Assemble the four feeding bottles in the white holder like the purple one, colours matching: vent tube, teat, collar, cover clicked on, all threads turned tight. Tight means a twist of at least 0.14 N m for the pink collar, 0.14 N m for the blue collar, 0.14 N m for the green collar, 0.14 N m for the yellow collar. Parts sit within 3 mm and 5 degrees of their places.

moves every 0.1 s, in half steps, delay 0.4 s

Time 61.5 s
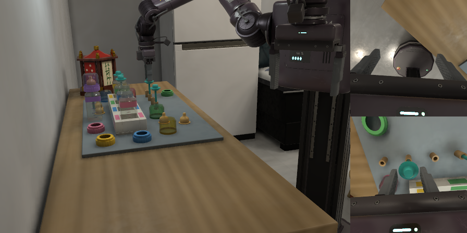C517 R471571605500600500524500403044e543474605 L565542416500600500423500563110e640465430

hold
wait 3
R503498502502500501492
R503496502
R503484499
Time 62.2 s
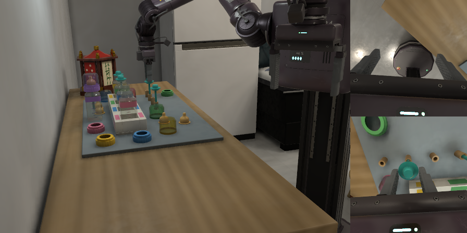C517 R471571605500600500524500403022e543474605 L565542416500600500423500563110e640465430

R503468499500500500505
R503454499
R503448499
R501446488
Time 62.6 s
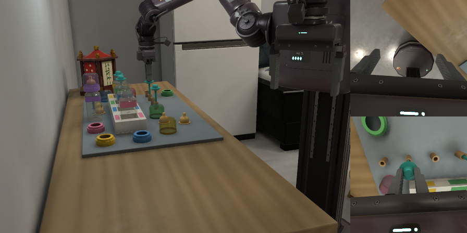C517 R471570605500600501524501403021e544473605 L565542416500600500423500563110e640465430

R496448473
R488450449
R484452427
R482452411
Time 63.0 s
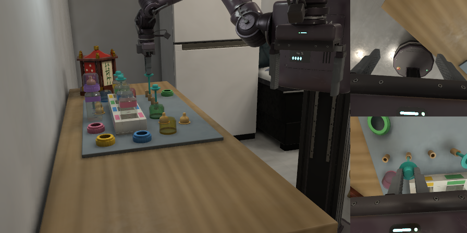C517 R471560604500600501524501403021e546469602 L565542416500600500423500563110e640465430

R481454406
R480458405
R480462405
R480464405
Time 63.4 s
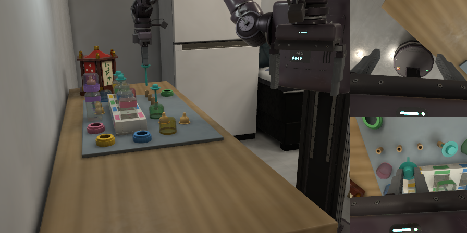C517 R467549589500600501524501403021e543465597 L565542416500600500423500563110e640465430

R480466405
R480472405
R481478406
R482484411
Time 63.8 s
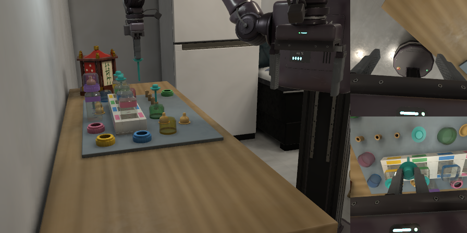C517 R462541568500600501524501403021e536462588 L565542416500600500423500563110e640465430

R484490420
R488494442
R495498465
R498498484
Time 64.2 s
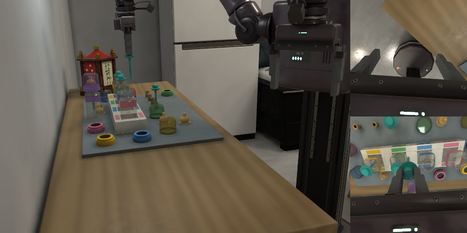C517 R458536549500600501524501403021e529460576 L565542416500600500423500563110e640465430

hold
hold
hold
R502514501
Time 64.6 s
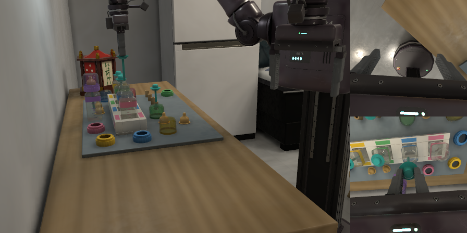C517 R455536538500600501524501403021e526461570 L565542416500600500423500563110e640465430

R501534503
R501556503
R502568501499500502500
R503568502
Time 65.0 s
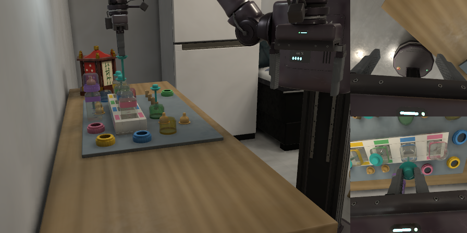C517 R455536538500600500524500403021e525461571 L565542416500600500423500563110e640465430

R503562502
R503546499
R504530498
R503516499
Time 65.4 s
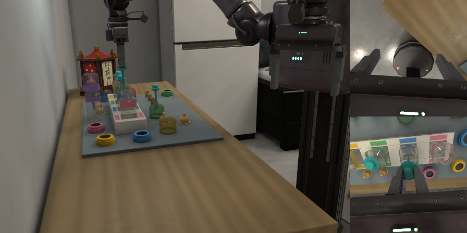C517 R455549538500600500525500403021e521467576 L565542416500600500423500563110e640465430

R503508502
R503502502
hold
hold
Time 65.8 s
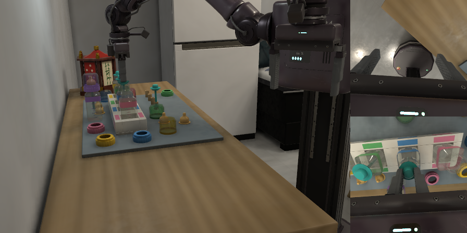C517 R455559538500600500525500403021e519470578 L565542416500600500423500563110e640465430

R503498499500500500523
hold
hold
hold
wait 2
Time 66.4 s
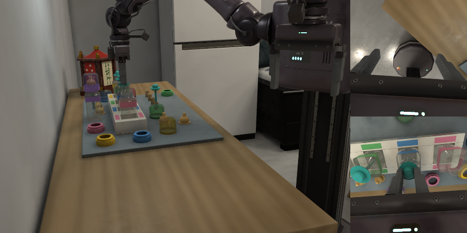C517 R455560538500600500525500403021e518471578 L565542416500600500423500563110e640465430

R504488501
R504470501
R506462506
R513472513
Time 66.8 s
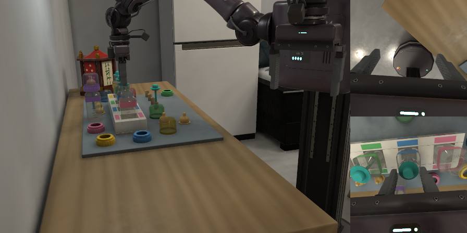C517 R455560538500600500525500403044e518471578 L565542416500600500423500563110e640465430

R524488528
R538500547
R548510561
R554518567
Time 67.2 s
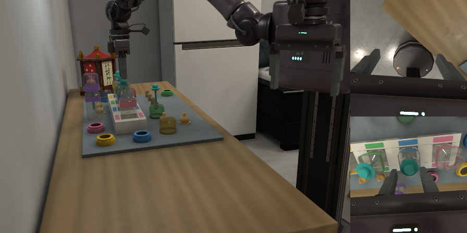C517 R456554540499600500525500403044e521468578 L565542416500600500423500563110e640465430

R555522568
R556524571
R554524567
R551524563
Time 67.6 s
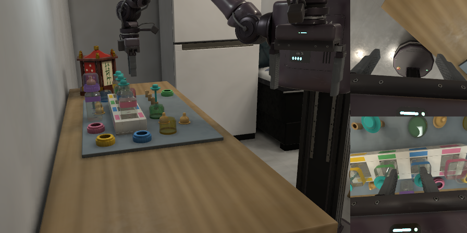C517 R466557554499600500524500403044e529469591 L565542416500600500423500563110e640465430

R542522552
R527518535e521510519
R517510518e506514513
R507504507
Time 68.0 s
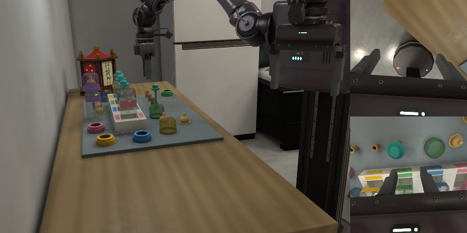C517 R476562567499600500524500403044e541471602 L565542416500600500423500563110e640465430

hold
R503498499
hold
R504506501
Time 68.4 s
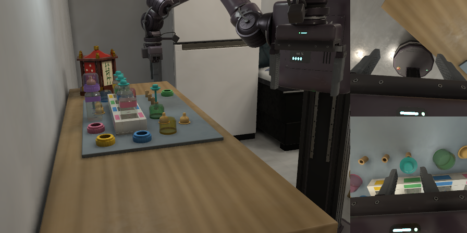C517 R480565572500600500524500403044e545473605 L565542416500600500423500563110e640465430

R503524499
R503530499
R503524499
R503514499
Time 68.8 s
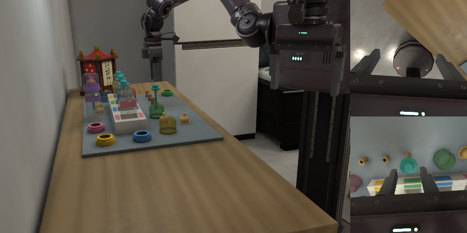C517 R480565572500600500524500403044e544473605 L565542416500600500423500563110e640465430

hold
hold
hold
R502498501500500500474
